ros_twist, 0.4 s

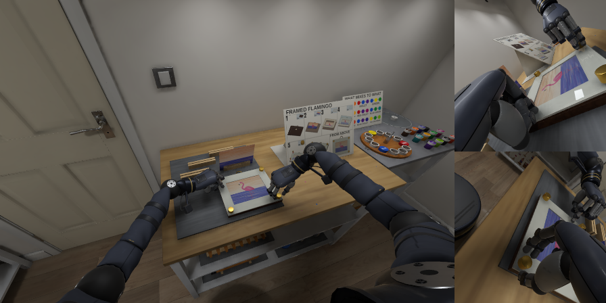R 458 -345 48, 0 0 -100, 0 100 0, 28, tips 14 25 124, 24 68 125, 6 68 125, -10 40 64, -21 39 58. L 572 -129 38, 13 -59 -80, -16 78 -61, 0, tips 21 -44 80, 17 -48 124, 6 -43 75, -10 -40 66, -22 -39 60. Base. Camera 126 -23 646, 72 -21 -66, -28 -96 0

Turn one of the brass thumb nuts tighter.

right_twist: {linear: {x: 0.000, y: -0.001, z: -0.004}, angular: {x: 0.00, y: 0.00, z: 0.00}}
right_gripper: {position: 0.018}
right_thumb: {thumb_x: 0.001, thumb_y: 0.016, thumb_z: 0.000}
right_index: {index_x: 0.000, index_y: -0.014, index_z: 0.000}
right_middle: {middle_x: 0.001, middle_y: -0.011, middle_z: 0.000}
right_ring: {ring_x: 0.000, ring_y: 0.000, ring_z: 0.000}
right_little: {little_x: -0.001, little_y: 0.000, little_z: 0.003}
left_twist: {linear: {x: 0.000, y: 0.000, z: 0.000}, angular: {x: 0.00, y: 0.00, z: 0.00}}
left_gripper: {position: 0.000}
left_thumb: {thumb_x: 0.000, thumb_y: 0.000, thumb_z: 0.000}
left_index: {index_x: 0.000, index_y: 0.000, index_z: 0.000}
left_middle: {middle_x: 0.000, middle_y: 0.000, middle_z: 0.000}
left_ring: {ring_x: 0.000, ring_y: 0.000, ring_z: 0.000}
left_little: {little_x: 0.000, little_y: 0.000, little_z: 0.000}
cmd_vel: {linear: {x: 0.000, y: 0.000}, angular: {z: 0.000}}
